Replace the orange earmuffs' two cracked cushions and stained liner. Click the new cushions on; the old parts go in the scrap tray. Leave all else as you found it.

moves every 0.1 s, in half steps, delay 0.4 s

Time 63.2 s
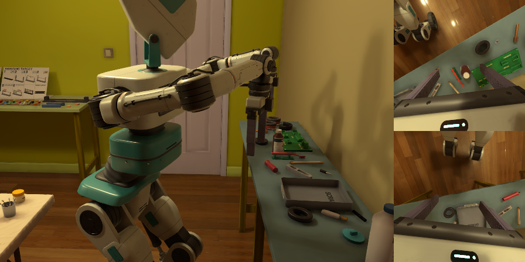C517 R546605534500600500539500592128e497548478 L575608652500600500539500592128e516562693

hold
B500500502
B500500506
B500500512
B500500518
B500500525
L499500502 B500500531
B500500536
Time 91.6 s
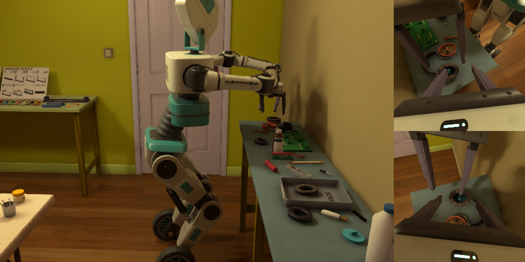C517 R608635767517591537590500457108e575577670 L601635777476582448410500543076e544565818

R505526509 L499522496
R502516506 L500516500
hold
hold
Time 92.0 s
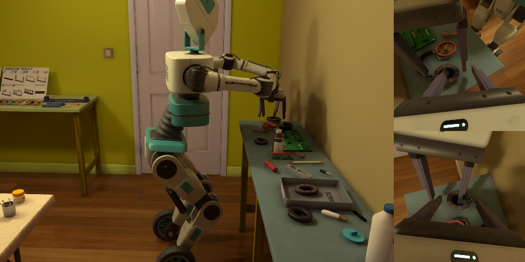C517 R610642769518591536590500456108e574580673 L600644773475582448410500543076e544569818

hold
R501500499500500500460
R501500499500500500460
R501500501500500500460
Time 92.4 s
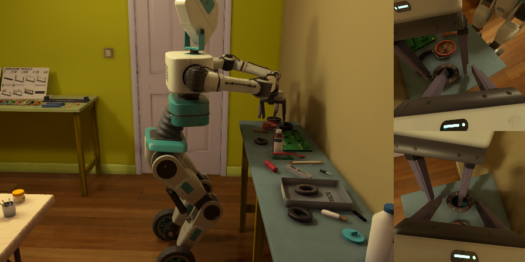C517 R610645770518591537590500456108e573582674 L600645773476582447410501543076e544570818

hold
R500500500500500500460
R500500500500500500469
R500498500
R499492501 L499512501
R500486500 L497516503
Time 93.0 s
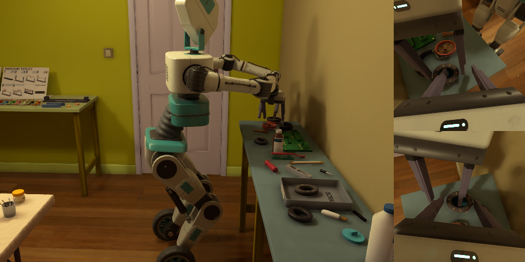C517 R610645770518591537590500456084e573582674 L600645773476582447410501543076e544571818

R499480501 L497516503503500503500
R500474503501500499495
hold
R498476504 L497516505
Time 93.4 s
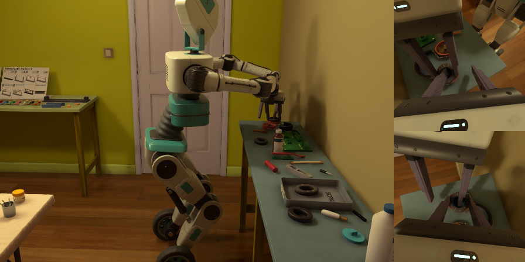C517 R610645770518591536590500456058e573582674 L600645773476582447410501543076e544571818

hold
hold
L502496517
L508470530e508484491
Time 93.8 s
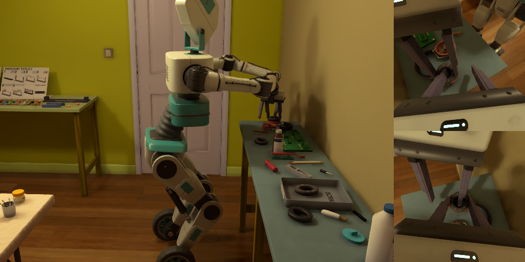C517 R611644769518592535590499456058e573581674 L600645772476581446410502544076e544571818

L520440544e509472484
R498500489497500503500 L527420551e511468482
R498484486 L524428545e509472484
R499450493497502503500 L513450523
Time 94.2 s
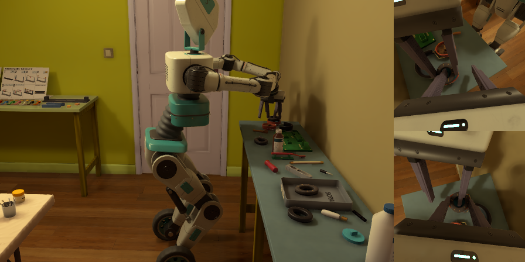C517 R610643770519591536590499456058e573580675 L600644773476581447410502544076e544571818

R499426477498506504500 L504472504
R497416457498512507500 L503484495
R494424430497520508500 L500494482
R493442410496526511500 L498500470
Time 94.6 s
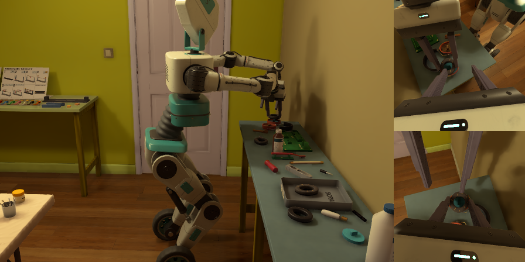C517 R610639770518591537590500456057e574579673 L604631782475582448410500543076e547565814

R495460398495530512500 L496504466
R492474392493532514500 L495506461
R493486389493534514500 L494510457
R491492388493536514500 L494512454
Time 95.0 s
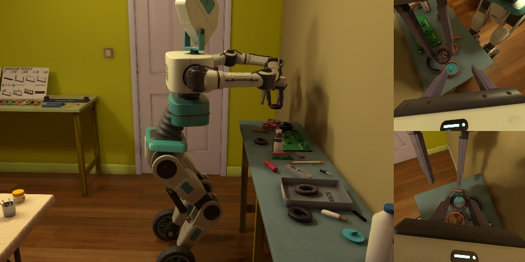C517 R610623761518592534585503448057e576570666 L605627781475582448410500543076e547563814

R493492386495536512500 L493514453
R493492386494534511500 L492514451
R493494386494534511500 L492514451e505496493
R491494388494536511500 L492516451
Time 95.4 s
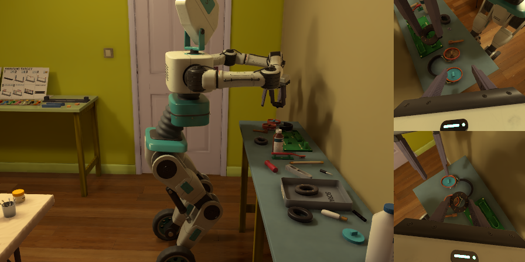C517 R608616738517595527570508429057e577567648 L604628772475582448410500543076e546563814

R491492388492536509500 L491514454
R491492388492536509500 L494514457
R491492388493536507500 L495512464
R493492386493534507500 L495508473
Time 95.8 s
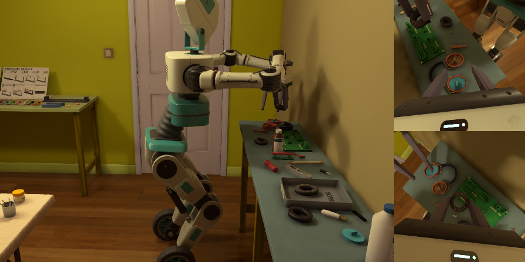C517 R606614713516597519548510413057e573566630 L602631762475582448410500543076e547563814

R491490388493534507500 L496506477
R493490389493536504500 L497506479
R493490389493536504500 L498504486
R493490389493536504500
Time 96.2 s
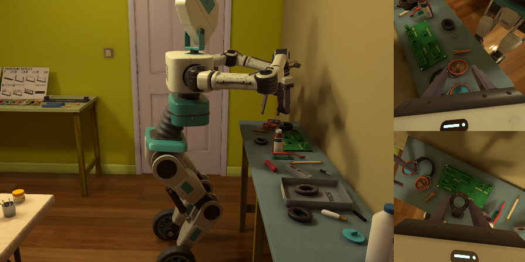C517 R605612688514598511522508403057e566565614 L600634752475582448410500543076e548563812

R493490389491536502500
R493490389491534502500
R491490388493534501500e449494460
R491490388492536499500
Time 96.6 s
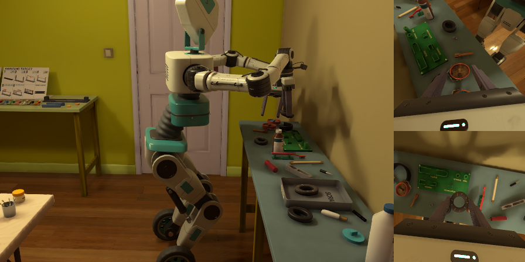C517 R603610663512599503495503400057e556565601 L600635748475582448410500543076e549564811

R493490389492536499500
R493492389492536499500
R494490388492536497500
R491488388492536497500
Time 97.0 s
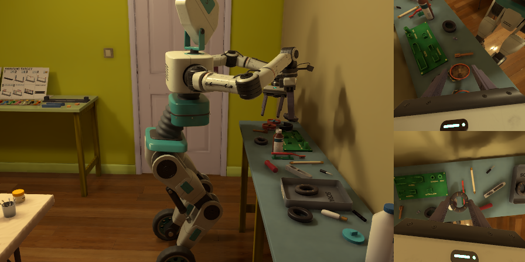C517 R601608639510599495469498405057e545564591 L600635748475582448410500543076e549564811

R493488389490534495500
R493490389490534495500
R491490388490534495500
R491490388490534495500
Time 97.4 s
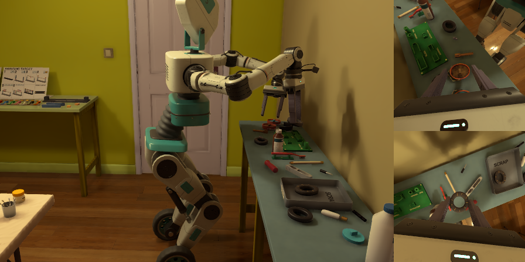C517 R599605614509599487444494417057e534565585 L600635748475582448410500543076e549564811

R493490389489534494500
R493490389491536492500
R493490389489534491500
R493496389489534491500
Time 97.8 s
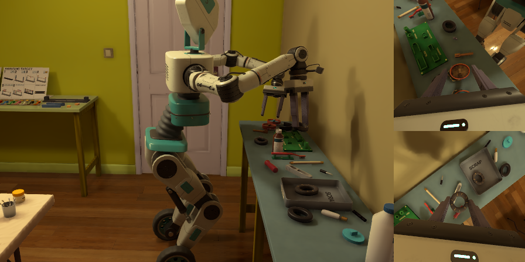C517 R597603590507597479424492435057e527565581 L600635748475582448410500543076e549564811

R494512393489532491500
R496532399489530491500
R497558412491526490500
R497578428492522491500
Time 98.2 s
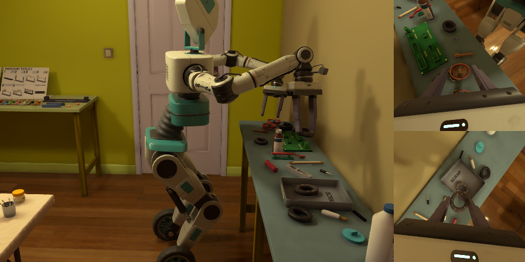C517 R596601565505595471409492458057e523566580 L600635748475582448410500543076e549564811

R499594448495516494500
R499602463496510496500
R500606476496506496500
R501606486499504496500
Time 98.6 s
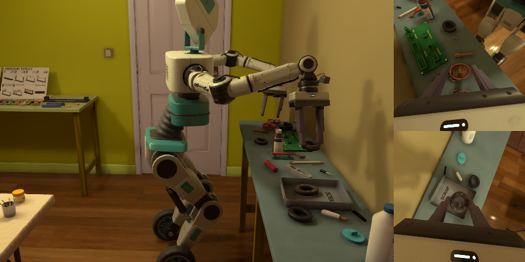C517 R594608543504593463402496481057e521567579 L600635748475582448410500543076e549564811

R499598493
R500586497
R501560501
R500536500
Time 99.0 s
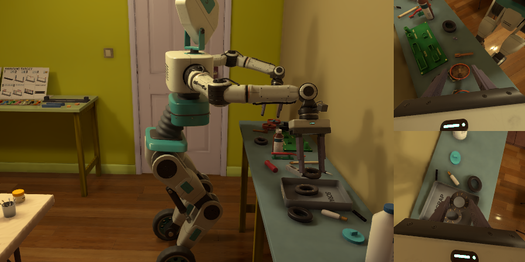C517 R593629534503591460400499490057e518569579 L600635748475582448410500543076e549564811

R501516501
hold
hold
R500502503500500500540 L500502500
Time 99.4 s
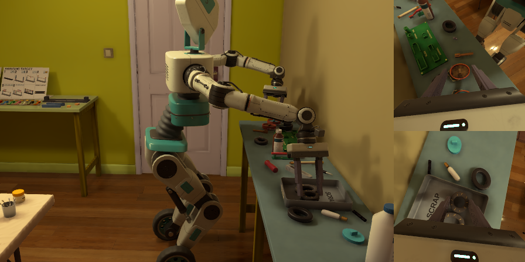C517 R593648532504591460400500491057e520571579 L600635748475582448410500543076e549564811

R500502503500500500540
R500502500501500499540
R500502500501500499540
R500500500500500500521
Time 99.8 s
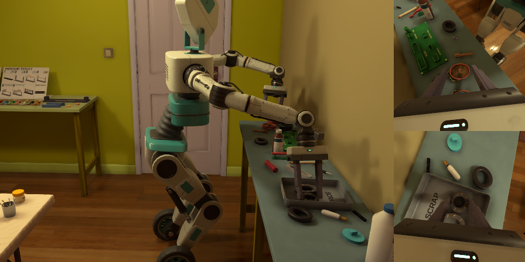C517 R593650532504591459400500491057e520571579 L600635748475582448410500543076e549564811

hold
R500488500
R500468500
R500456500
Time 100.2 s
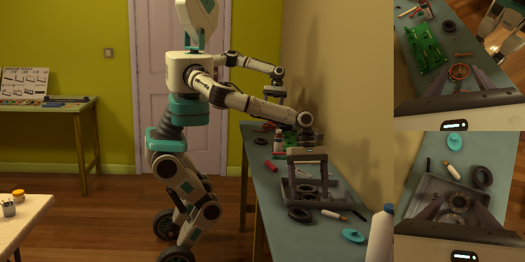C517 R593650533504591460400501491100e520571579 L600636748475582448410500543076e549564811

R500454500
R499466499
hold
hold
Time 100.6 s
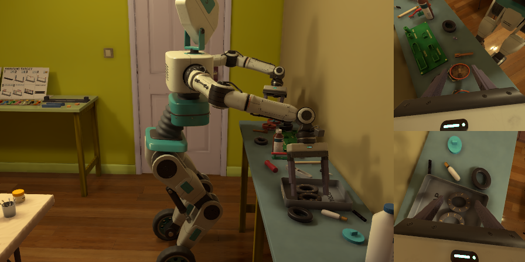C517 R594645533504591460400501491100e520571579 L600635748475582448410500543076e549564811

hold
hold
R500474503500500500460
R501444510501498501460
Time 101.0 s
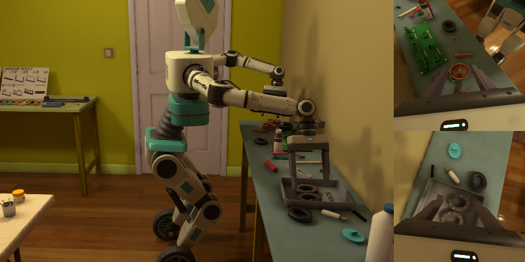C517 R593640533504591460400500491100e518570579 L600635748475582448410500543076e549564811

R501422526503492503460
R500416545505484506460
R500426569509476508467
R502444587511470509500
R501466595511468509500
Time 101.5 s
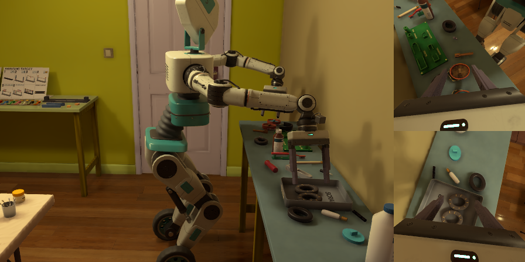C517 R593636533504591460400500491098e518569579 L600635748475582448410500543076e549564811

R502482599511466509500
R502492599511466509500
R501496601512466508500
R501498601511464506500
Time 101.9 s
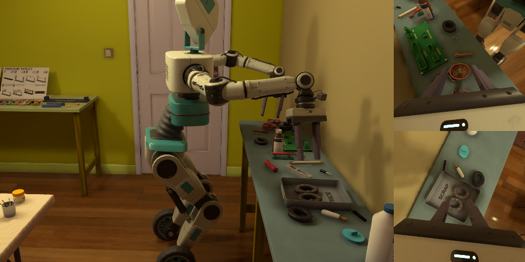C517 R594618548506594466404496473041e516568578 L600635748475582448410500543076e549564811

R501496598512464505500
R502496599512464505500
R502496599511466504500
R501494598510466502500
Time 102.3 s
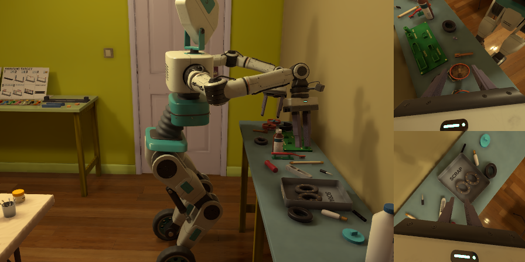C517 R594615569508596475414494449032e516567578 L600635748475582448410500543076e549564811

R501494598510464502500
R501494598510464502500
R502494599511464501500
R501494598510464499500e528494510 Le499500499
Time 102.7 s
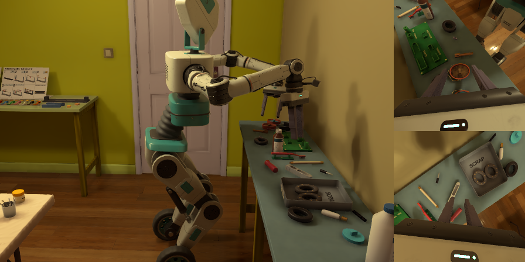C517 R594614591510598485431496428032e518568579 L600635748475582448410500543076e549564811

R501494598509464498500
R501492598509464498500
R501494598510466496500
R503494597509466495500
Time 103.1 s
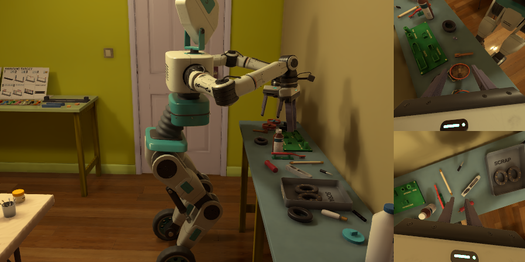C517 R595613613512599494453501412032e524568580 L600635748475582448410500543076e549564811

R501494598509464495500
R502492599509464495500
R501492598507464493500
R501492598508466491500e544498528
